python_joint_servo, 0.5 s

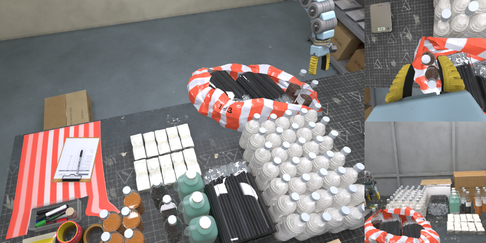R joints -62 22 29 5 22 -24 -6, 832 236 323, 41 10 -91, 25 -97 0, 56. Torso joints 527. Base. Camera 1597 -592 1174, -57 10 -82, 19 98 0
arm.servo_j([-1.076, 0.388, 0.505, 0.092, 0.384, -0.424, -0.104])
arm.gripper.move(0.056)
torso.move(0.527)
base.move(0.000, 0.000, 0.000)

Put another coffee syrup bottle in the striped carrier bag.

arm.servo_j([-1.100, 0.382, 0.540, 0.133, 0.418, -0.479, -0.069])
